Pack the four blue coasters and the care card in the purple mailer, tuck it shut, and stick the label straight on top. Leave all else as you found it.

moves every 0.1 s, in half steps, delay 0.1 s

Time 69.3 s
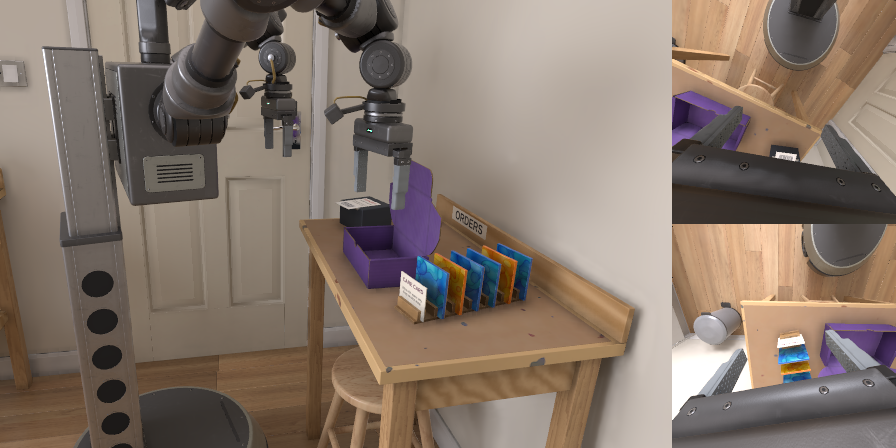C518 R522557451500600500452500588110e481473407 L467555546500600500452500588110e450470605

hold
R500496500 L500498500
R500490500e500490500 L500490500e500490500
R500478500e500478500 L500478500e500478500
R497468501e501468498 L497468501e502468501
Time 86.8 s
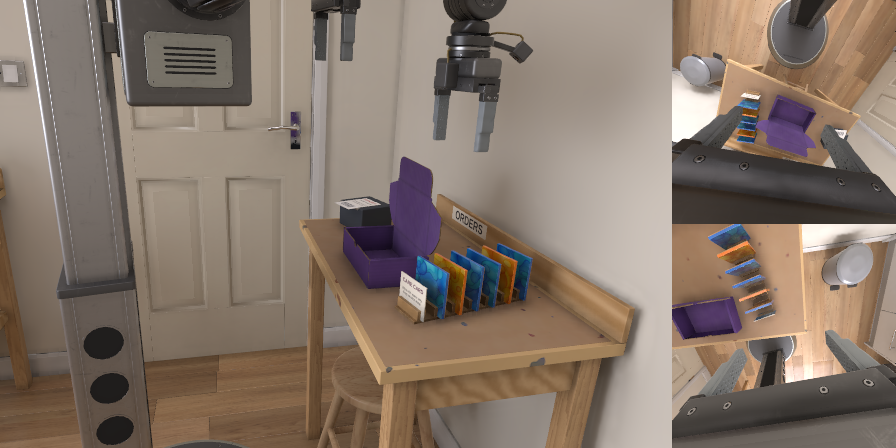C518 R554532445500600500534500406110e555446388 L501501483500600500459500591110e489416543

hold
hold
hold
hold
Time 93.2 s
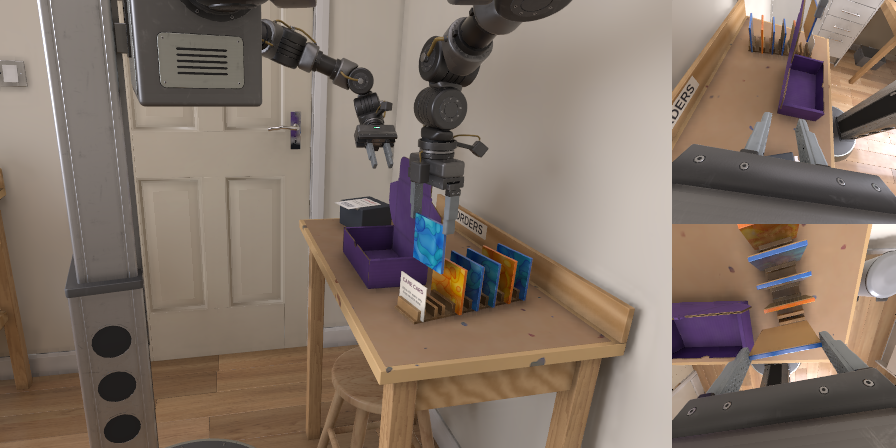C518 R550572472504600502543500410095e564472422 L535567576519565426403500475035e464492612

R462486575512512468500
R462496580512512468500
R462506584511512470500
R464512589511510470500e433508652
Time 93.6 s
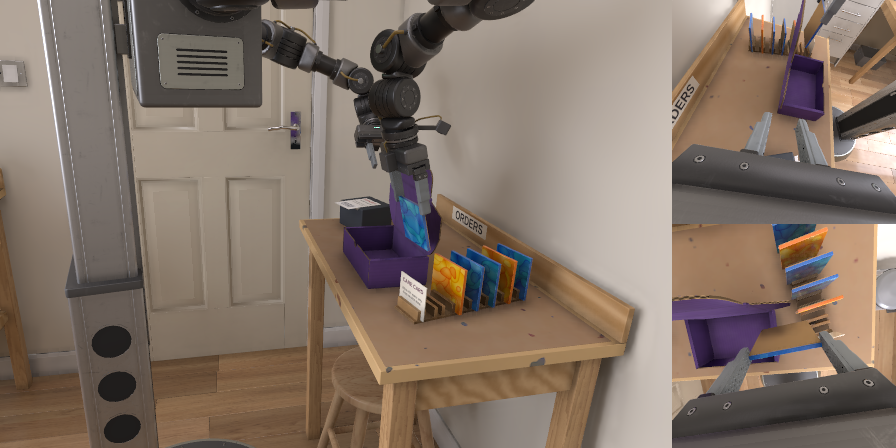C518 R542570488527596509535499406095e560470443 L535568576519565426403500475035e464492612

R468520594510510473500e419508647
R474526595508508477500e415522625 Le500498500
R479530591509508480500e423534597
R483528579507506483500e437548568
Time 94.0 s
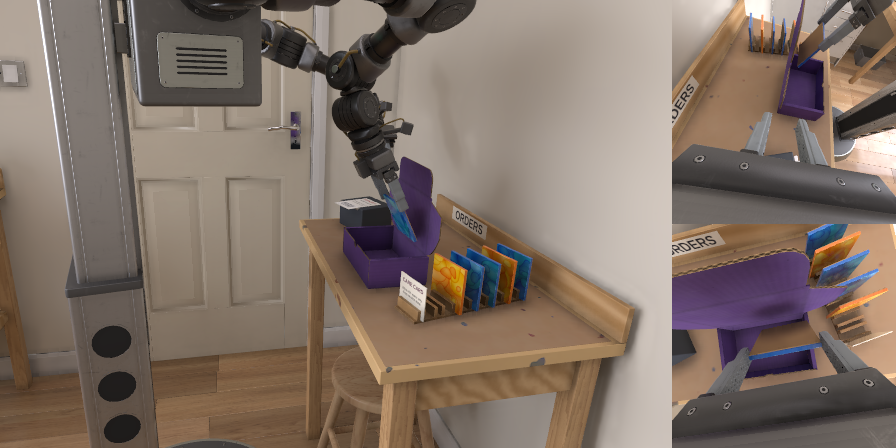C518 R536575509545588512528499404095e544473472 L534568576519565426403500475035e464492612

R488520557505504487500
R493512535504502493500
R499506515502502496500
hold
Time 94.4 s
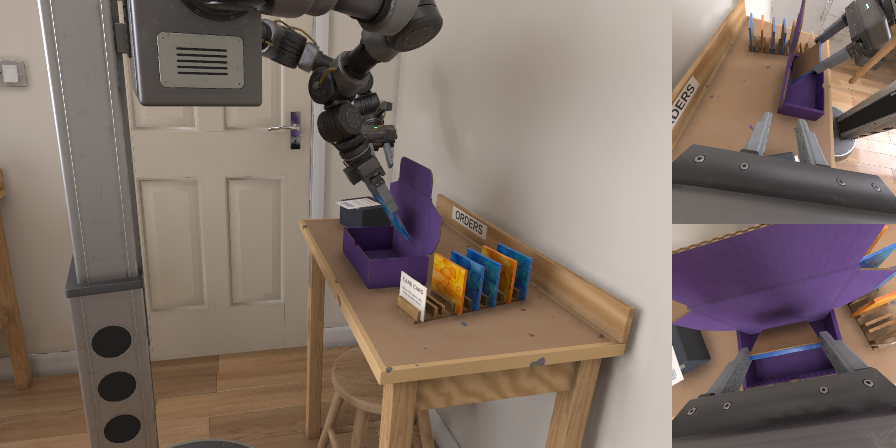C518 R533579520553584514525500403095e533480483 L535568576519565426403500475035e464492612

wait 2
R500498500
hold
R500506500
R504520500
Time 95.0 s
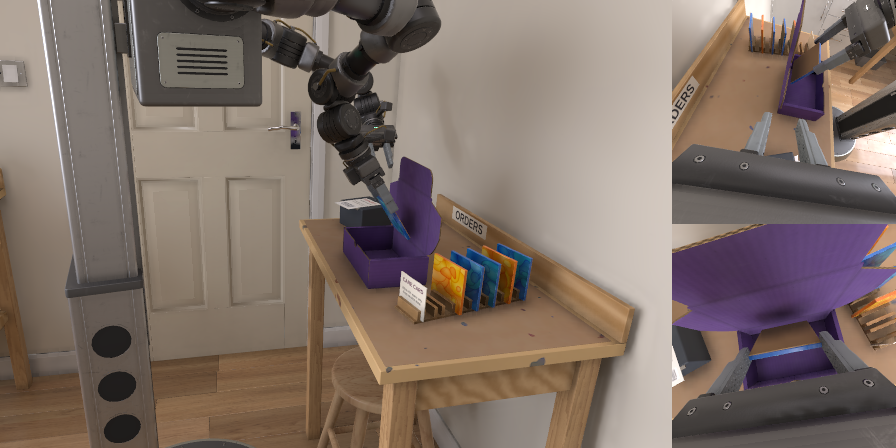C518 R533579520553584513525500403095e533481484 L535568576519565426403500475035e464492612

R508542502
R512564504e506560485
R512574504e508586472
R507572499502500501500e506588467
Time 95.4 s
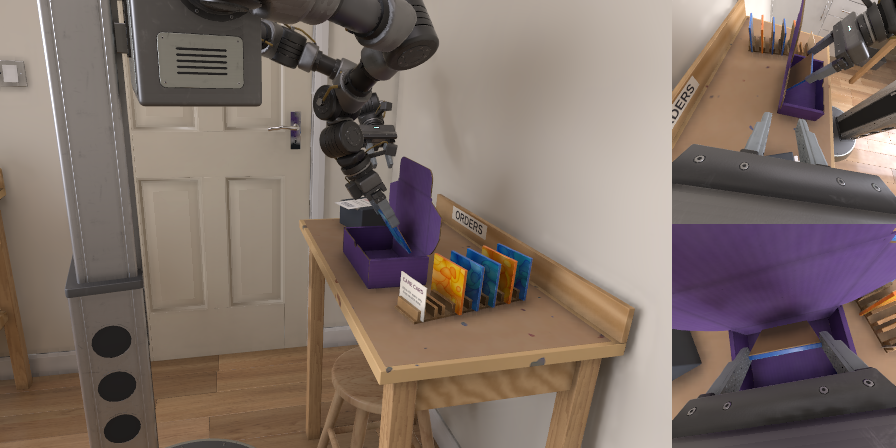C518 R535590521553584513525500403095e532489482 L534568576519565426403500475035e464492612

R496558495499500506500e510570464
R483540493498500512500e509548471
R476528494498500517500
R473526495496498520500
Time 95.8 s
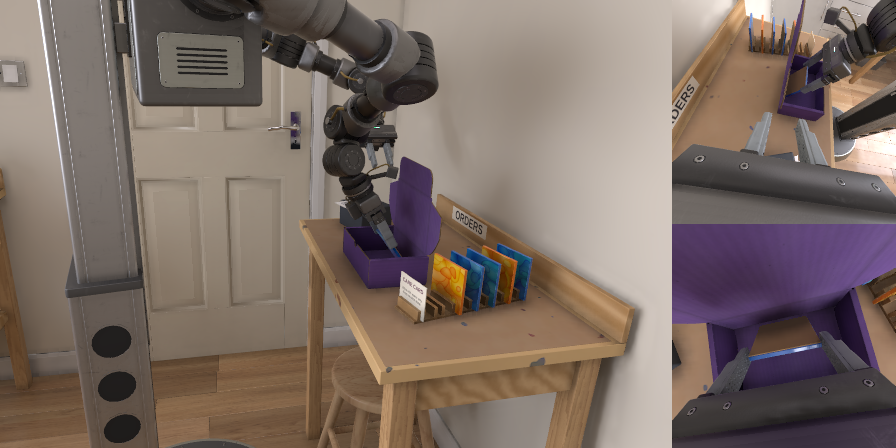C518 R534601520548587512525500403095e534504476 L535567576519565426403500475035e464492612

R478528495496498520500
R480530496496500520500
R482530495494500520500
R482530495494500520500e505528478
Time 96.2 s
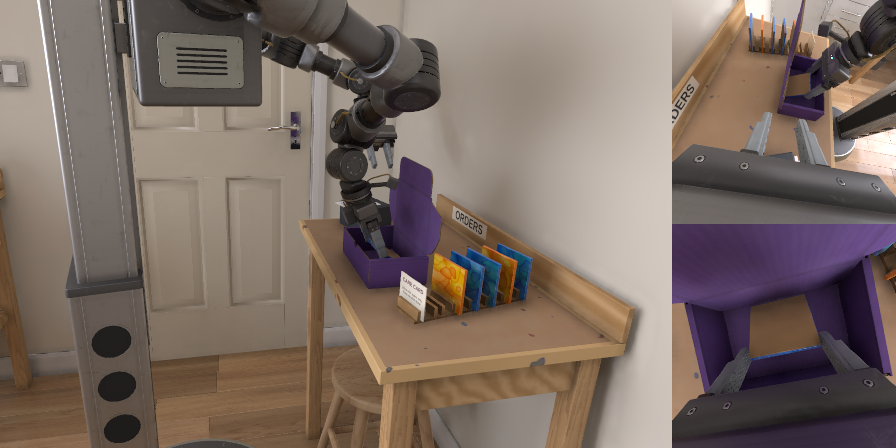C518 R529607519535593509525500403095e535507473 L535568576519565426403500475035e464492612

R485530494496500520500e505534473
R488532496496500520500
R492530498495500518500
R494526499497500514500
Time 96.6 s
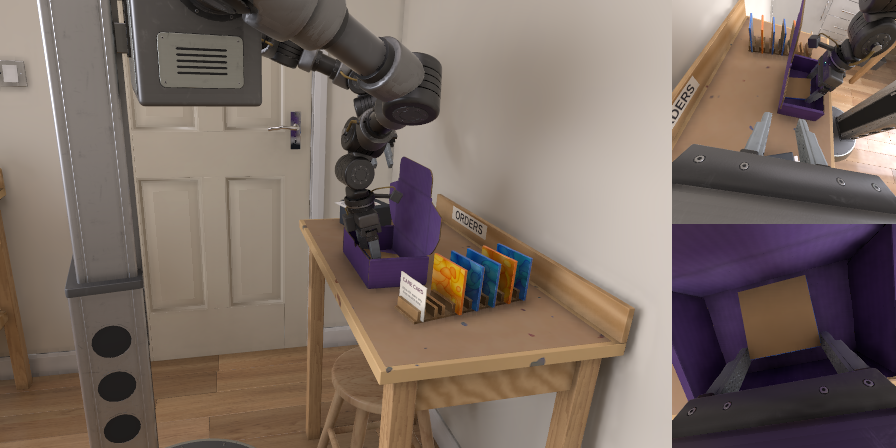C518 R526613518521598506525500403095e536512469 L535567576519565426403500475035e464492612

R496516500499500511511
R498506499
hold
hold
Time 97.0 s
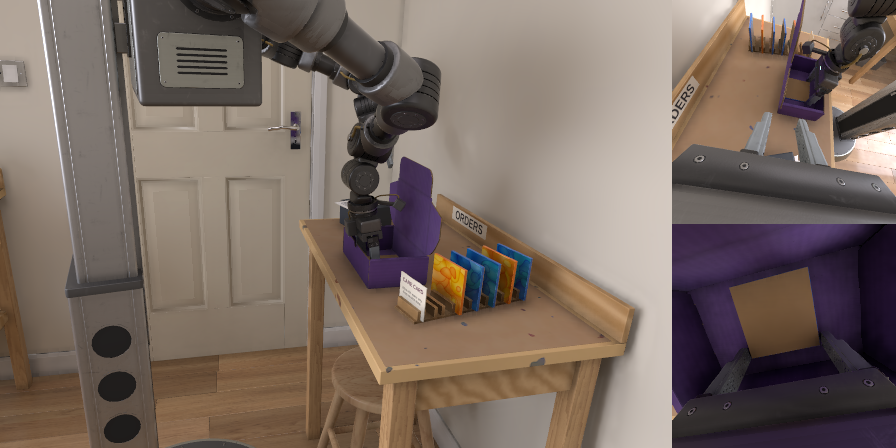C518 R525616518515599504525500403105e535514468 L535568576519565426403500475035e464492612

hold
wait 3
R498486499
R498468499499500497500
R498442499500500496500
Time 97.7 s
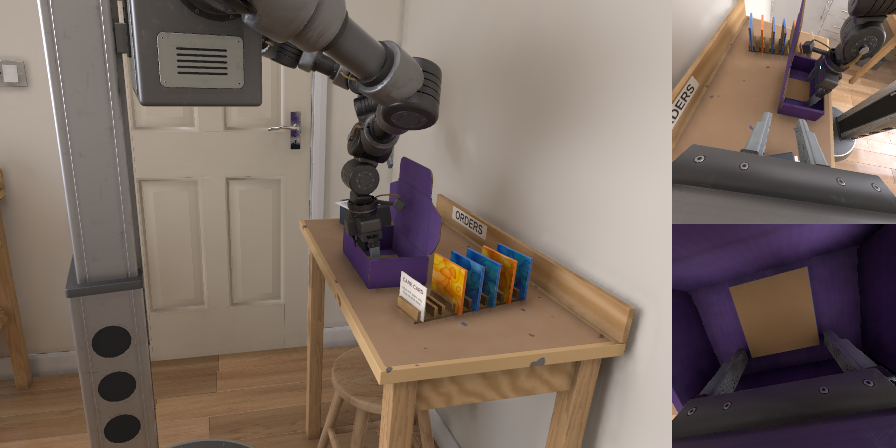C518 R525615518515599505525501403106e536514468 L535568576519565426403500475035e464492612

R496422495500500496504
R500406487500500496500e531440496
R504406471500500496500e536420496
R515430442e546416477
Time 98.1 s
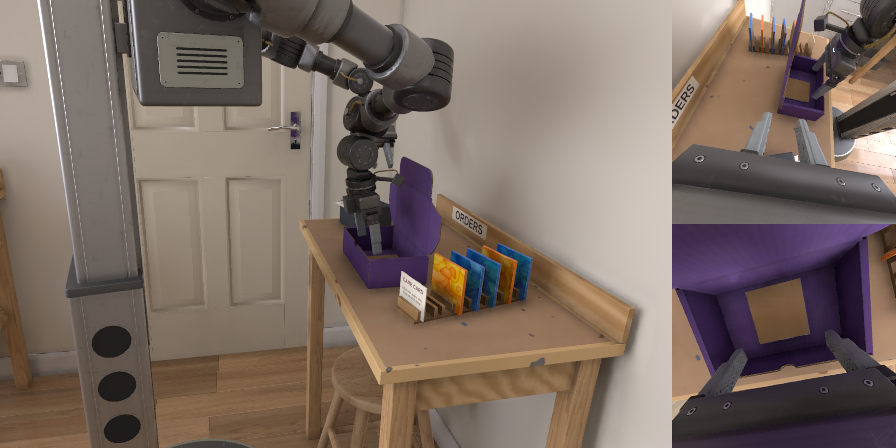C518 R525599517519598505525500403110e541504468 L535568576519565426403500475035e464492612

R525458414e552432453
R531474399e552458432
R534480393499500502500e551472416
R538484398498500504500
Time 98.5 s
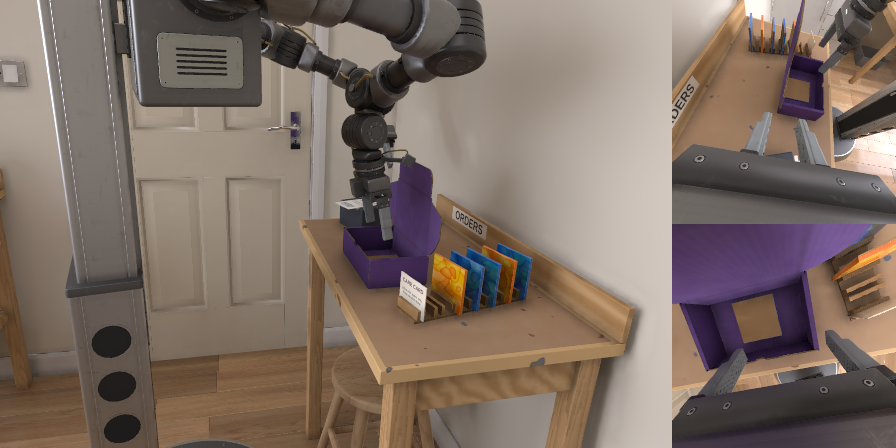C518 R529588501520598505525500403110e551490459 L534568576519565426403500475035e464492612

R544486401496498507500
R552490407496494512500
R559496414497492514500e533490370
R568500418494492515500e522494378
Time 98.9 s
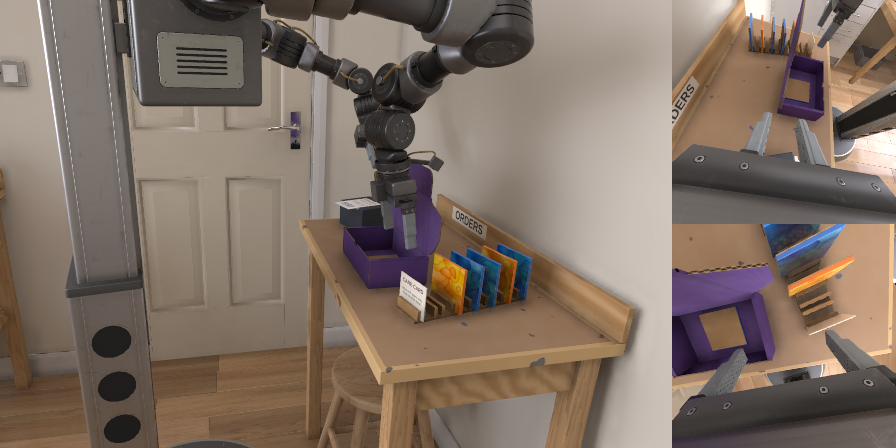C518 R539585480515599504527500404110e561486436 L535568576519565426403500475035e464492612

R576502425493490517500e512488396
R584504449494488515500
R594504473496486512500
R599506501498486508500
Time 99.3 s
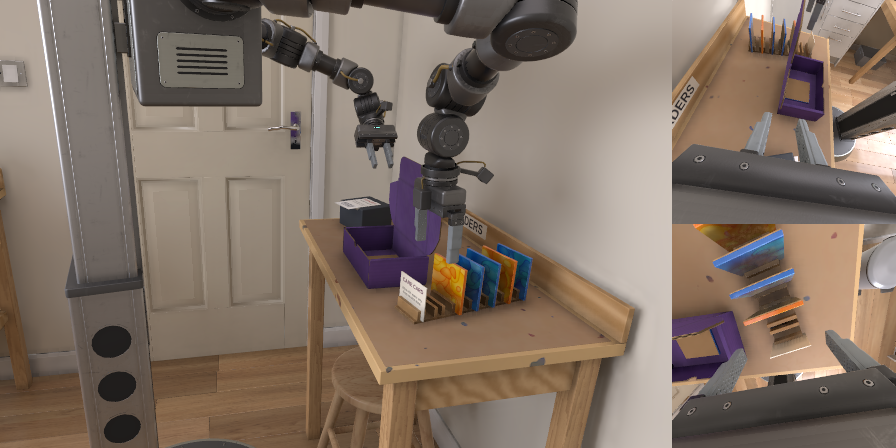C518 R555586465503600501534500406110e564484414 L535567575519565426403500475035e464492612

R597506522499486502500
R561508544498488499500
R518508555
R492506550501498498500
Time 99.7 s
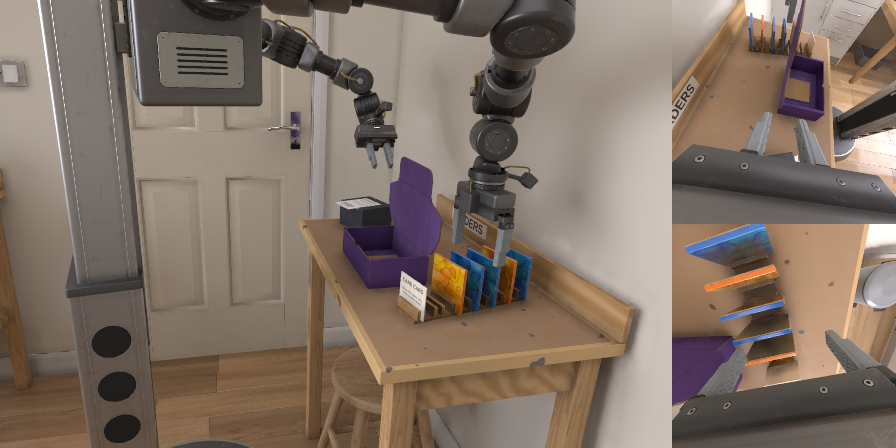C518 R573587469499600500543500410110e564484419 L535568576519565426403500475035e464492612

R484504534501498498500
R487502516
hold
hold
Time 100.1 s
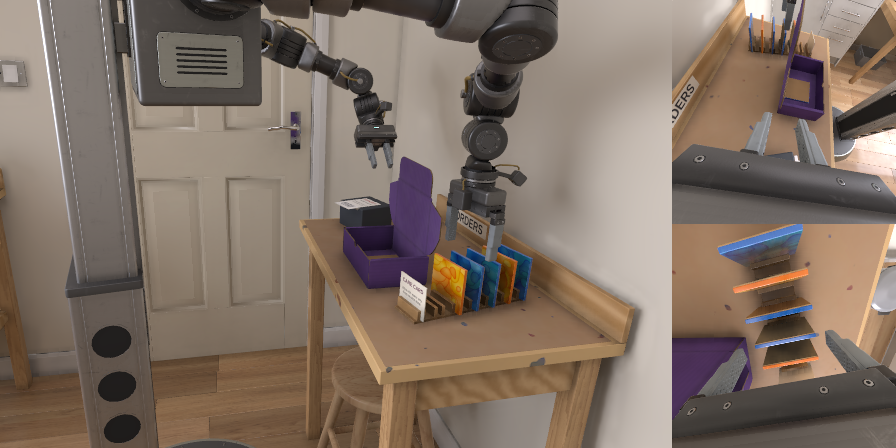C518 R571588476500600500545500411110e563485426 L534568576519565426403500475035e464492612

hold
R498514499
R498528499
R499536497
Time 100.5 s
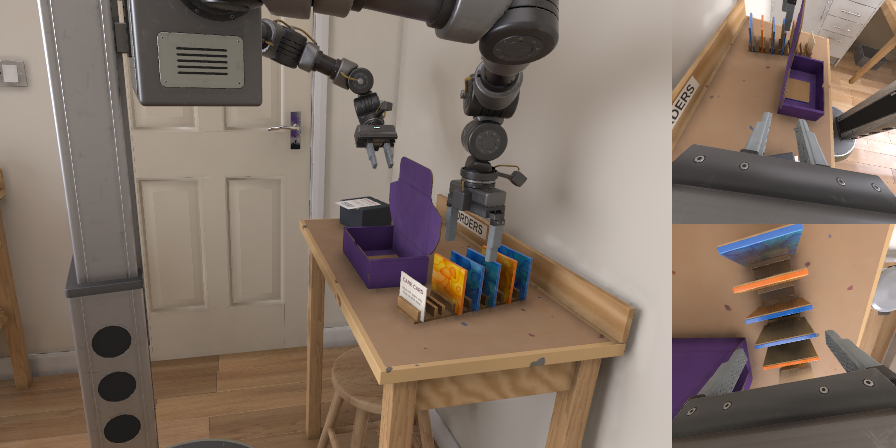C518 R571589476500600500545500411110e563486426 L535568576519565426403500475035e464492612

R501532498
R501520498
R501506498
hold
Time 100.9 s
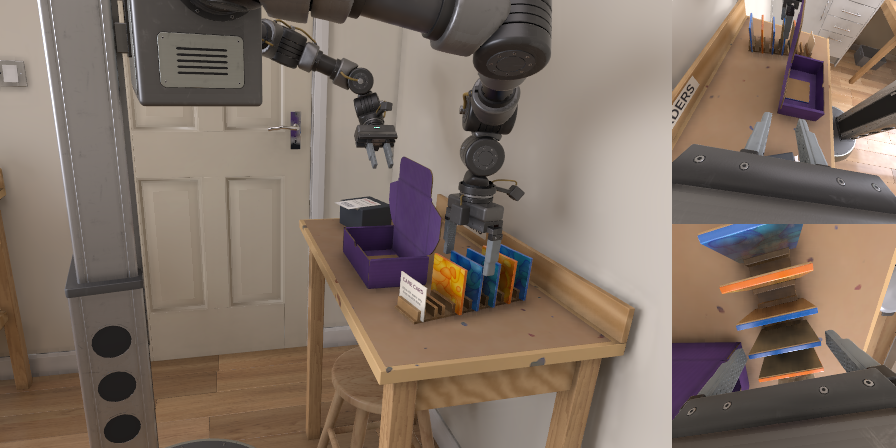C518 R572595476500600500545500411110e562490427 L535568576519565426403500475035e464492612

R498500499500502500481
hold
R500500500500500500500
hold
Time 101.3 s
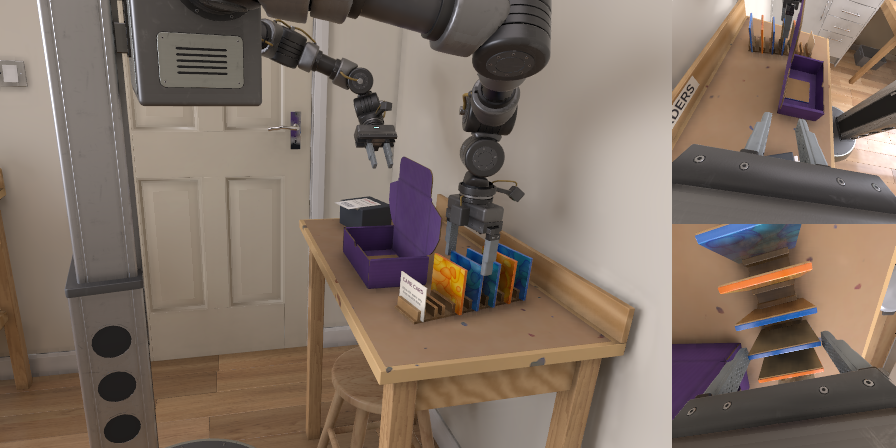C518 R571596476500600500544500410095e562491427 L535568576519565426403500475035e464492612

hold
hold
R500486500
R500468500
R500442500e508454493
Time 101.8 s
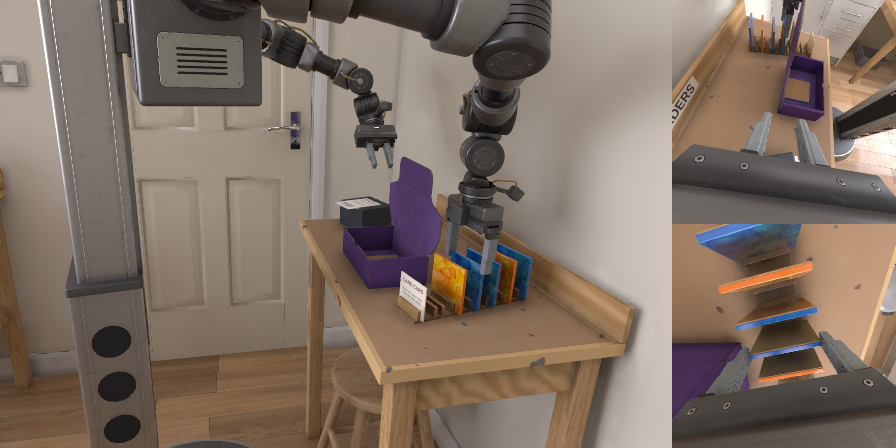C518 R571595476500600500544500410095e562490427 L535568576519565426403500475035e464492612

R500420500
R495404497
R487404491500502500500
R462426473500508500500
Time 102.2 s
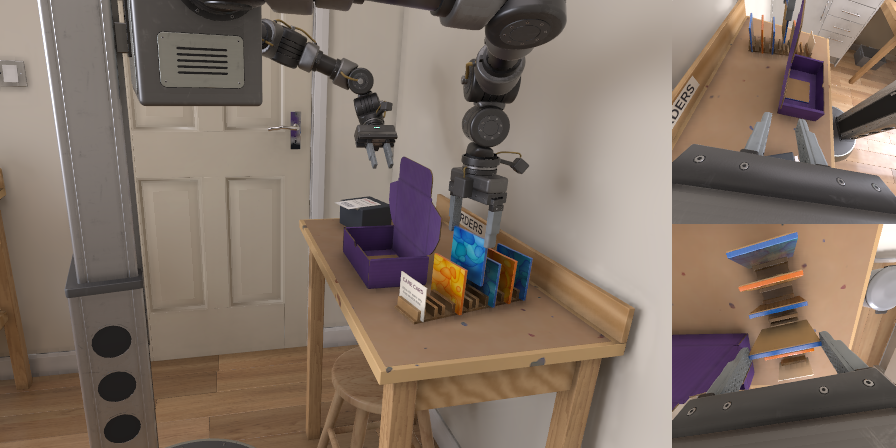C518 R571579476500600500544500410095e564479423 L535568576519565426403500475035e464492612

R438454455500512500500
R419480464502512496500
R414496486504512488500e500498500 Le500502500
R424504532506510480500
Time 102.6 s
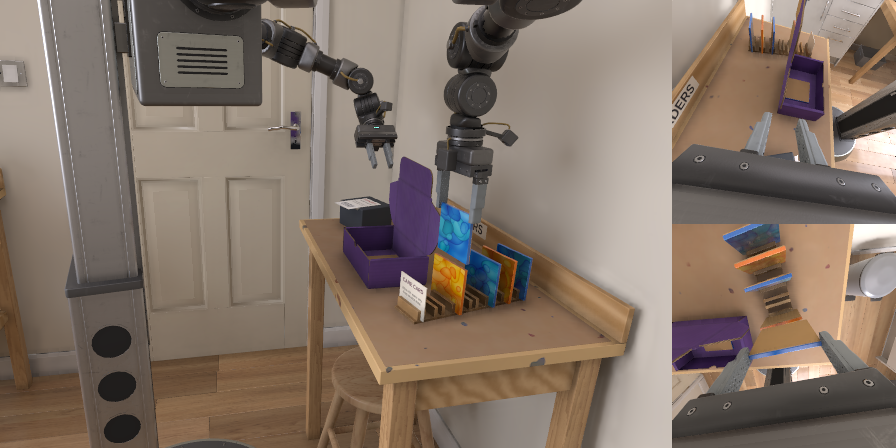C518 R559568469502600501538500407095e565472414 L535568576519565426403500475035e464492612

R436504573508506472500
R444504593509502471500e477490646
R448506594510502469500e459484662
R456510592509504471500e440480663
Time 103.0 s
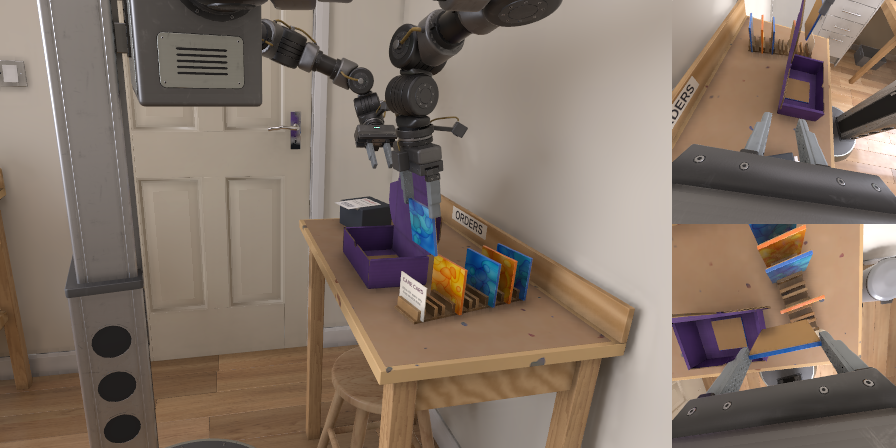C518 R545569481521598506533499406095e562472434 L535568576519565426403500475035e464492612

R460516592510504473500e429498655 L499498497
R469522592509506475500e426522631
R473528594509508480500e425538607
R479530591508506481500
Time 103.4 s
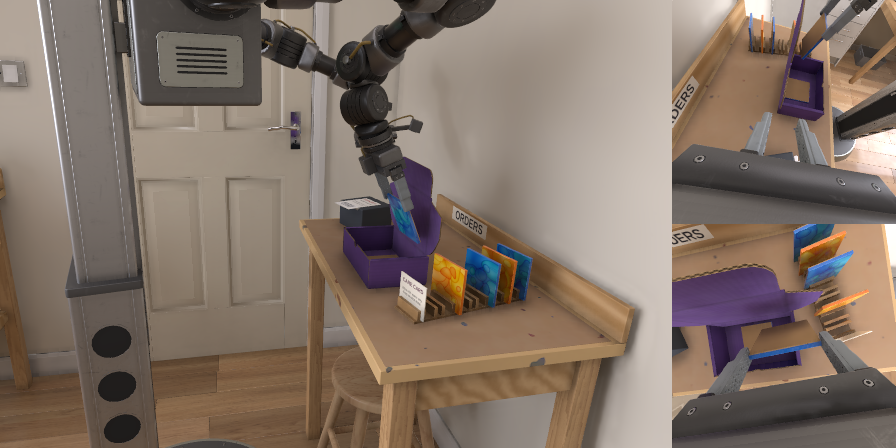C518 R537572501540591511530499405095e548472466 L534568576519565426403500475035e464492612

R482528581507506483500
R487518559505504487500
R491512534502502492500
R497504514502502496500
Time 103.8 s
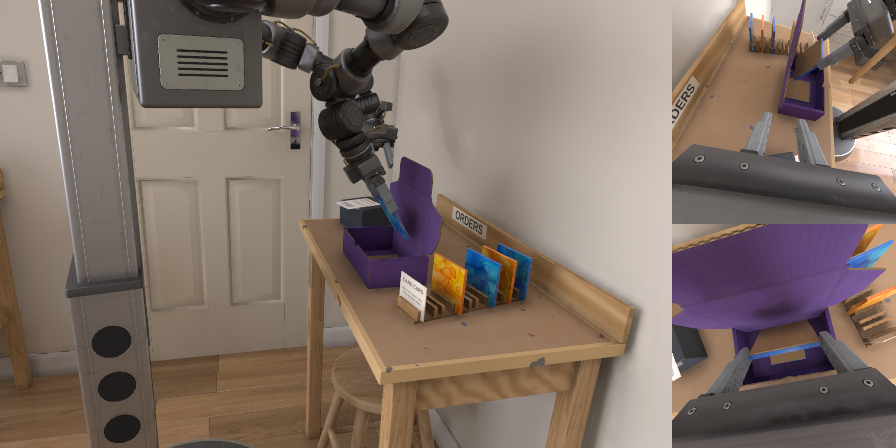C518 R533578518551585513525500403095e534480482 L535568576519565426403500475035e464492612

hold
R503500499
hold
R500502500
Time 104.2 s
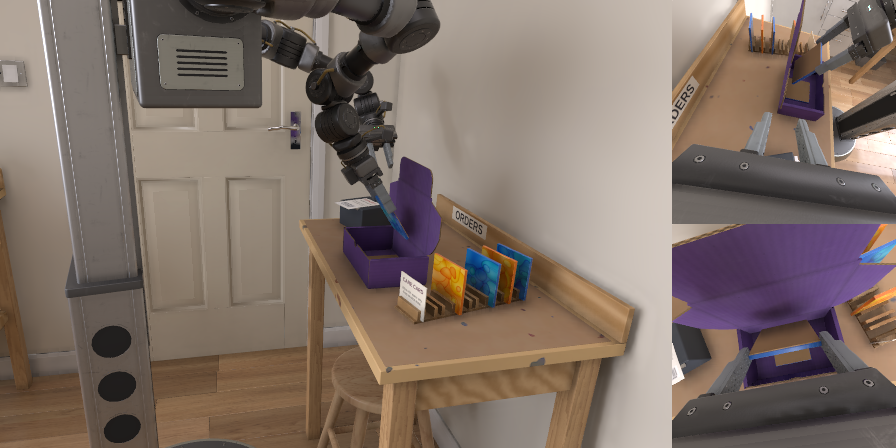C518 R532579520553584513525500403095e532481484 L535568576519565426403500475035e464492612

R503512499
R506526501
R512546502
R514564503e505564482
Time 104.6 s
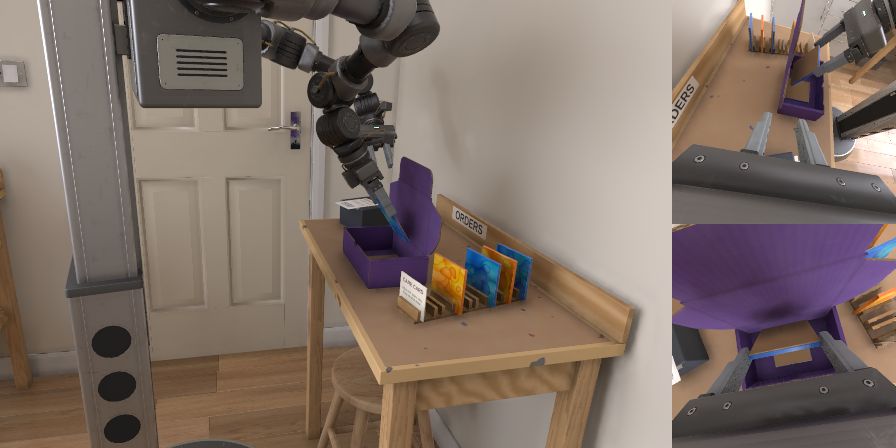C518 R533582520553584513525500403095e532484484 L534568576519565426403500475035e464492612

R511568501e510584469
R501562498501498503500e507574470
R488546496498498508500e507552474
R478530495497500514500e509538475
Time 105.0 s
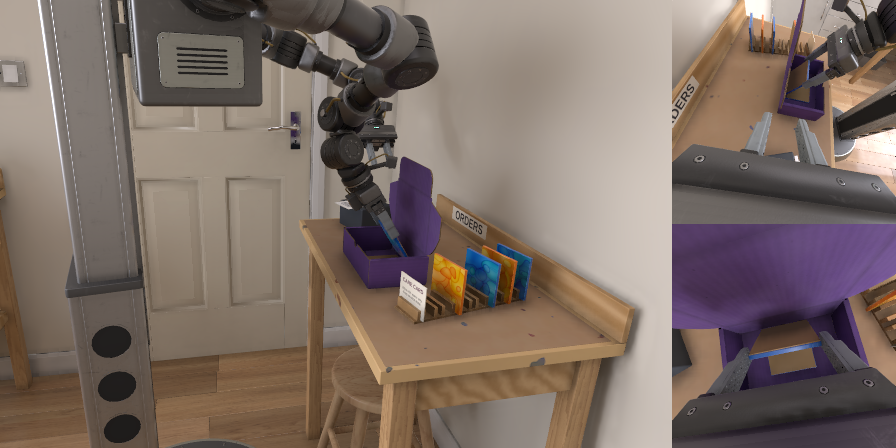C518 R535596521552584513525500403095e533498479 L535568576519565426403500475035e464492612

R472526492495500518500
R474526493494500520500
R479528493496500520500
R480530494496500520500
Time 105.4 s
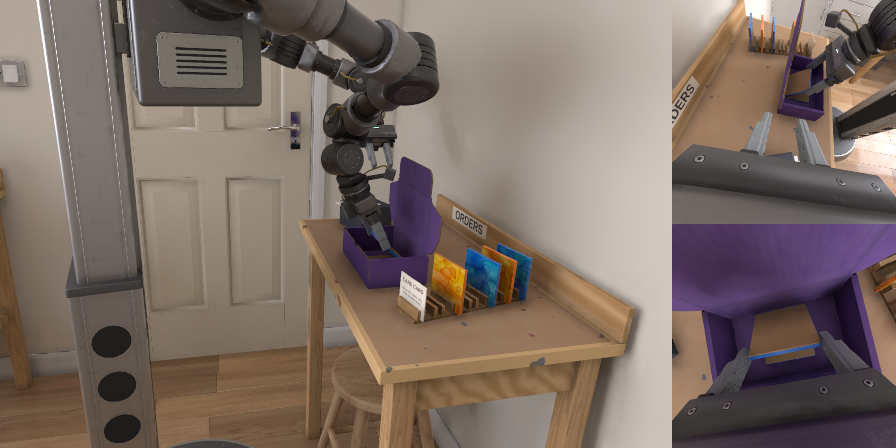C518 R530602520542590511525500403095e535504475 L534568576519565426403500475035e464492612

R482530495494500520500
R485530494495500518500
R487532495497500519500
R490532497495500518500
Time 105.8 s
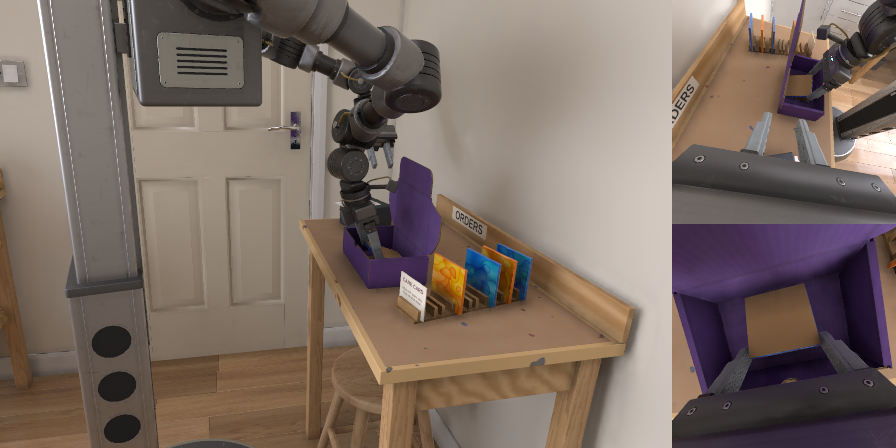C518 R526608518529595508525500403095e536508472 L535568576519565426403500475035e464492612

R494526499496500516500
R494520499498500512511
R496510498
hold
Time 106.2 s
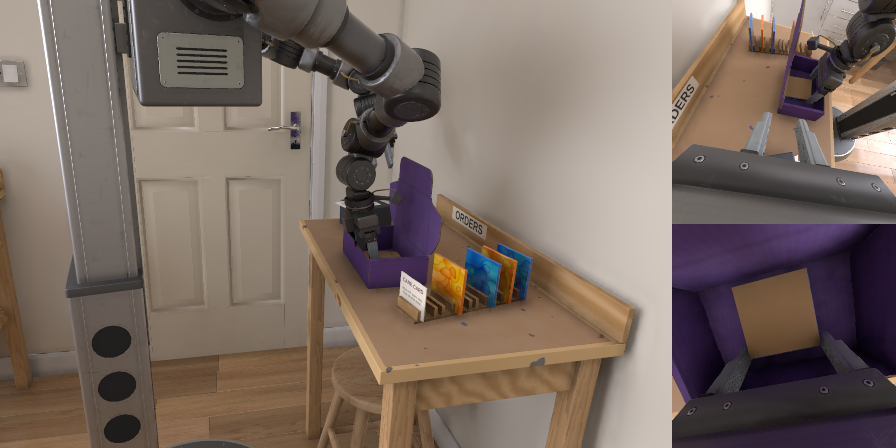C518 R525614518518598505525500403099e536511470 L535568576519565426403500475035e464492612

hold
R500500500
hold
R500500500499500502500
hold
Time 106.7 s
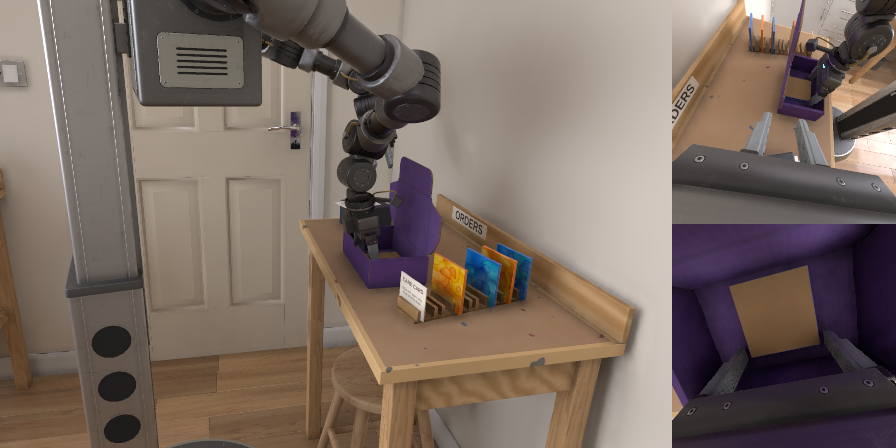C518 R524614518517598505525500403106e536511470 L535568576519565426403500475035e464492612

hold
R498486499501500498500
R498468499
R501442498499500497500
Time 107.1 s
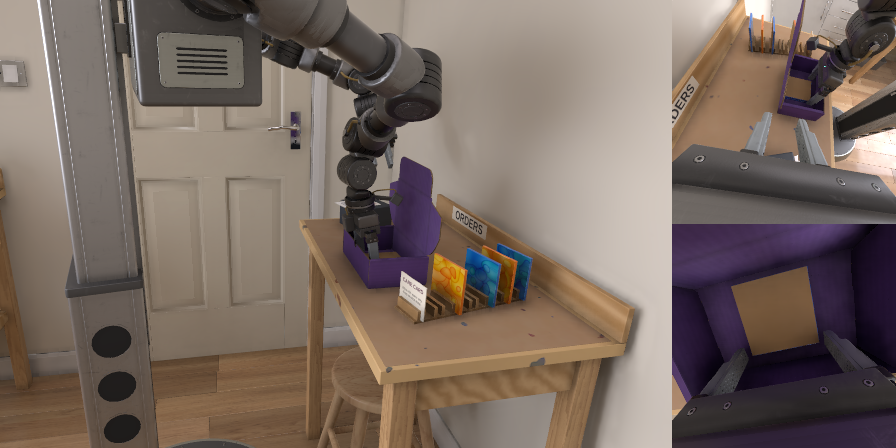C518 R524612518517598505525500403106e536511470 L535568576519565426403500475035e464492612

R502420496500500496504
R505410482
R512414461501500498500e542436477
R521438430e549428463
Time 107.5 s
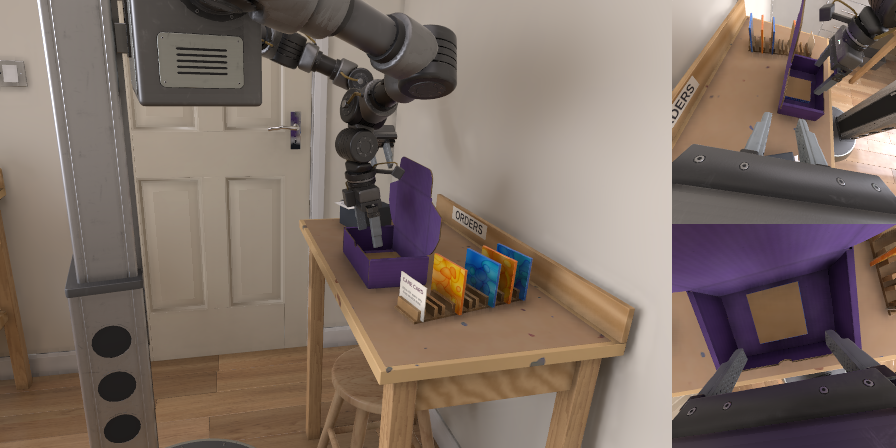C518 R525596515520598506525500403110e541501469 L534568576519565426403500475035e464492612

R529462407e553442442
R533478395
R535482396498500504500
R542486400497498505500
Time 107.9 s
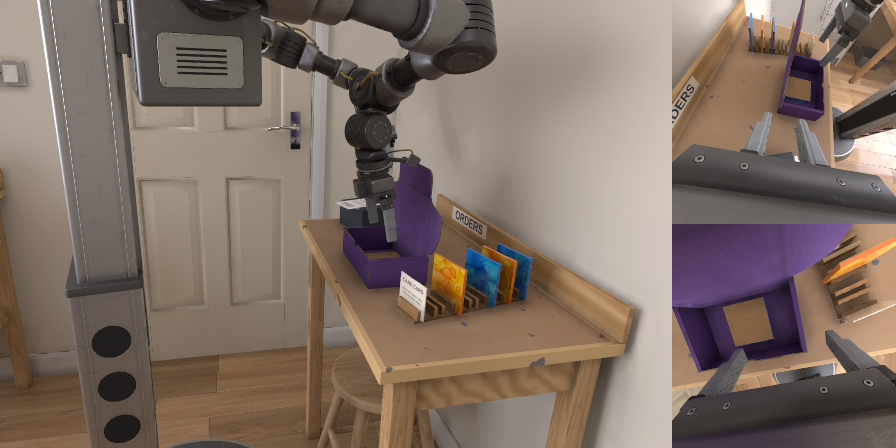C518 R531587496520598506525501403110e552490457 L535568576519565426403500475035e464492612

R547488403495496509500
R554492411496494512500
R563496416494494515500
R571500422493492517500
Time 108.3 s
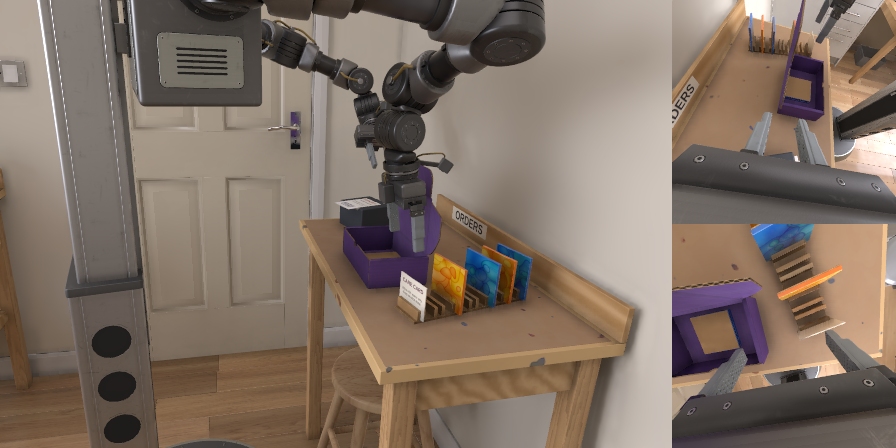C518 R542585476513599504529500404110e562486433 L535568576519565426403500475035e464492612

R577502432495488518500
R590504455495486513500
R597506484497484510500
R600508517498484504500
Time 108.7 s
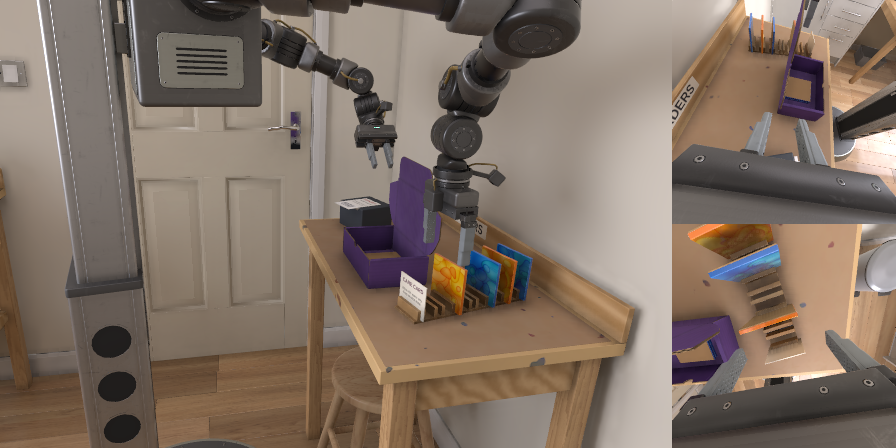C518 R560586464501600501537500407110e564483414 L535567575519565426403500475035e464492612

R590508543500486500500
R570508564
R552506573
R532504560
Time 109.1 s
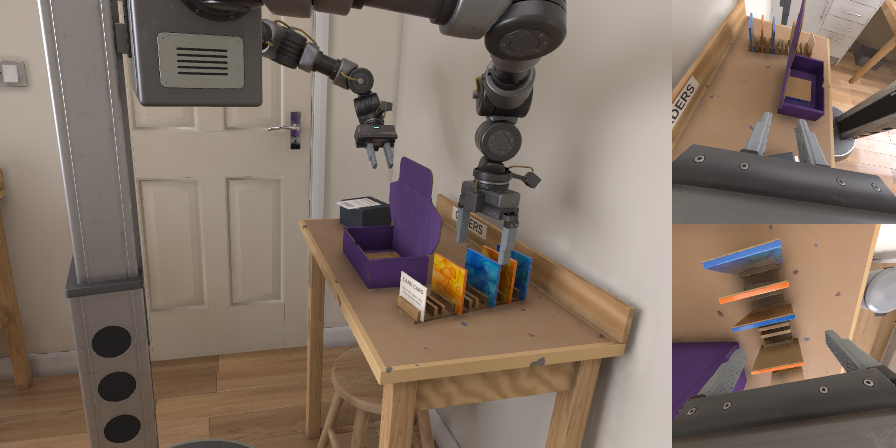C518 R577588474499600501544501410110e564484422 L535568576519565426403500475035e464492612

R517502541
R507502517
hold
R498500499500498500500
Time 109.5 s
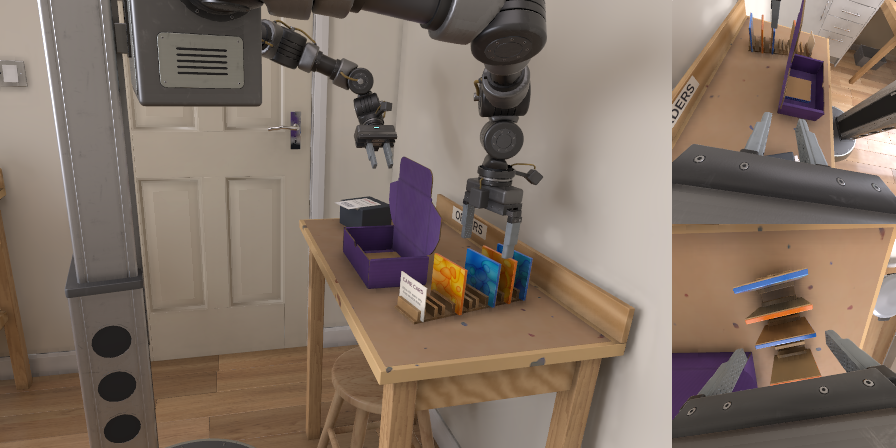C518 R581588481500600500544500410110e562486433 L535568576519565426403500475035e464492612

hold
hold
R500514500
R500528500
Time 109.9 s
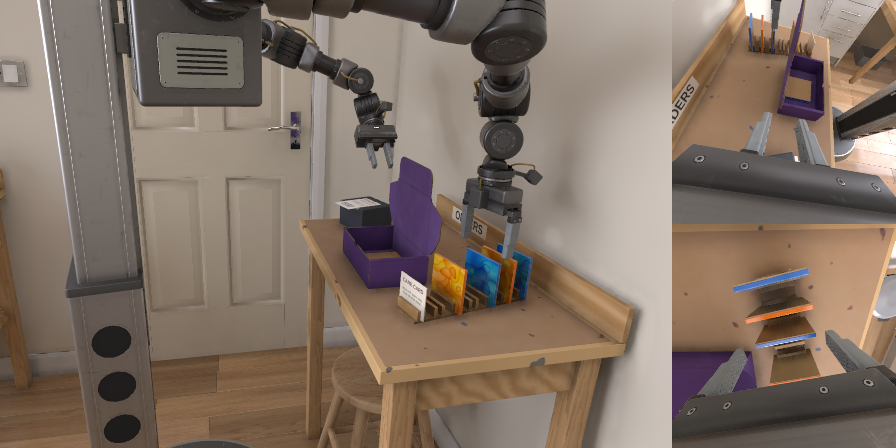C518 R581588481500600500545500411110e562486433 L535568576519565426403500475035e464492612

R498536499498502499500
R501532498
R500520500
R500506500
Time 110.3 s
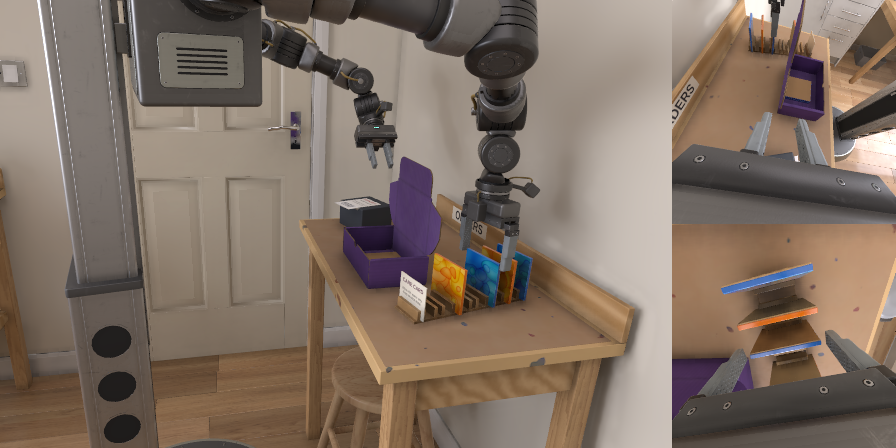C518 R581595481500600499544499410110e561490435 L535568576519565426403500475035e464492612

hold
R499500497500500500481
R500500500
hold
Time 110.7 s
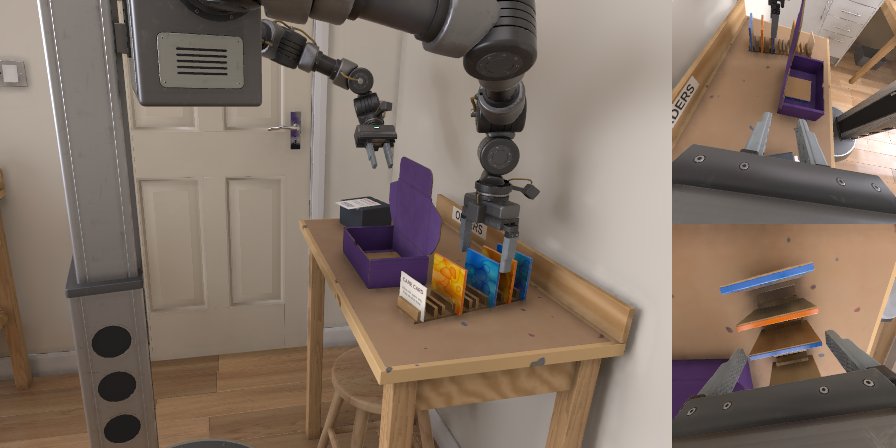C518 R581596481500600500544499410110e560491435 L535568576519565426403500475035e464492612

hold
hold
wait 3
R500486500
R500468500
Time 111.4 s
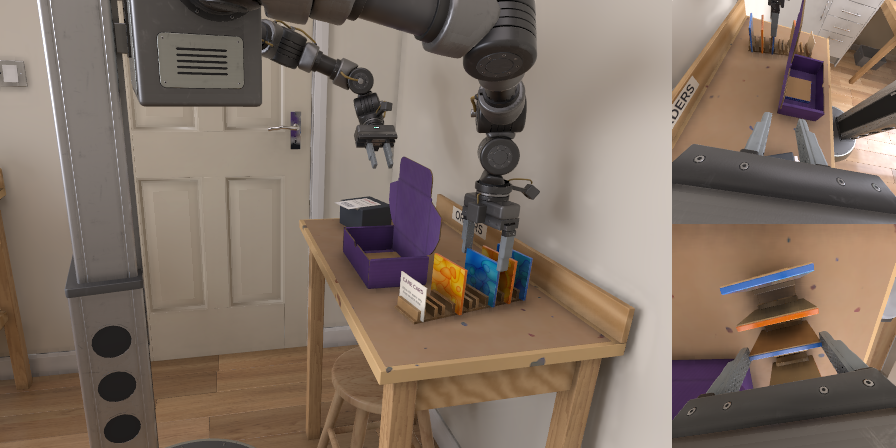C518 R581596481500600499544499410095e560491435 L535568576519565426403500475035e464492612

R500442500
R498420499
R496404495e510430476
R487404491e511428472 Le500498500
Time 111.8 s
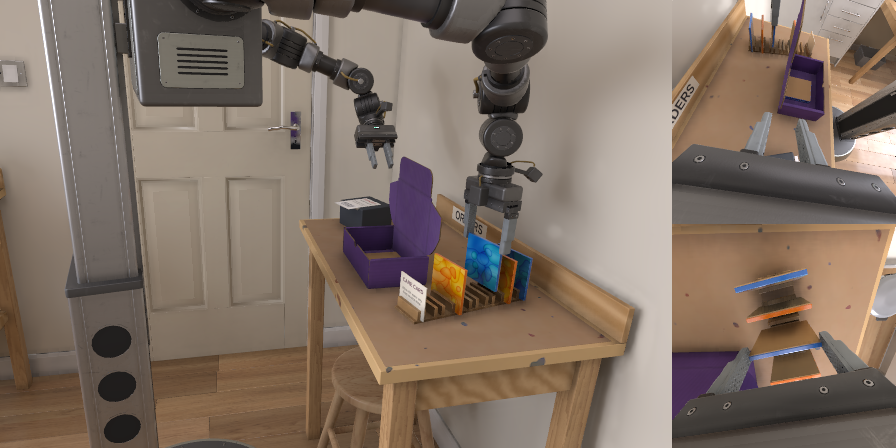C518 R581584481501600500544499410095e562483432 L535568576519565426403500475035e464492612

R461424475500504500500e511442454
R435454456500508500500
R419478443500510500500
R412492444500510500500
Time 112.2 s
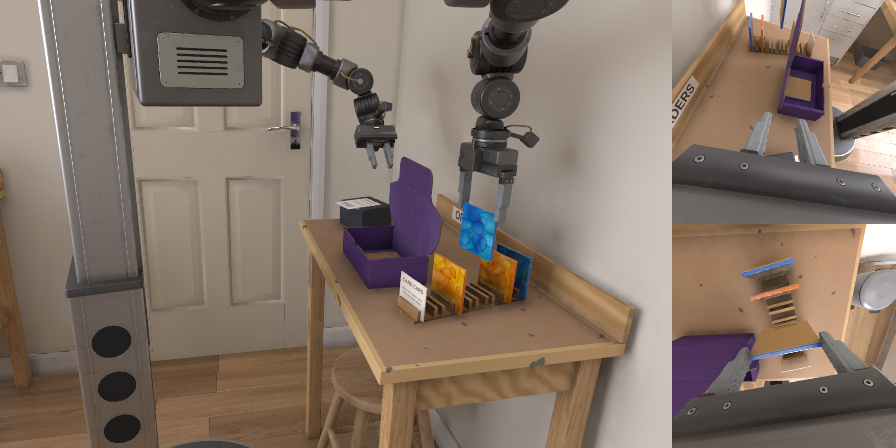C518 R573569476501600500542499409095e564471422 L535568576519565426403500475035e464492612

R410500466502510496500
R410504495504508488500
R423504538506506480500
R436504574508504472500e487492613
